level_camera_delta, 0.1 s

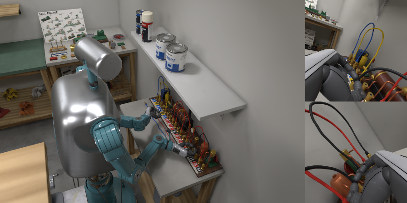R 278 1070 847, 89 20 41, 42 4 -91, 0, tips 17 35 106, 19 55 108, 7 45 63. L 79 1015 1078, 84 42 35, 38 0 -93, 0, tips 18 -36 106, 18 -56 108, 7 -45 64. Base. Camera 1131, 2 65 76, 100 -3 0

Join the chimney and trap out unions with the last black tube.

R500501500500500500500t500500499i500499499m500500500 L500500500t501496499i501503498m500500500 B500500500
